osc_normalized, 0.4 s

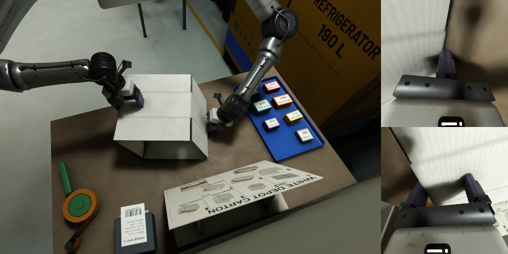R 326 -151 177, 8 20 -98, 33 92 21, 81. L 430 141 15, -16 -42 -89, 30 84 -45, 0. Base. Camera 820 -102 808, -46 18 -87, 33 94 2

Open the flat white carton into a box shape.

[0.081, 0.236, 0.066, -0.006, 0.010, 0.001, -0.71, -0.016, -0.050, 0.004, -0.331, 0.108, -0.004, 0.99, 0.000, 0.000, 0.000]
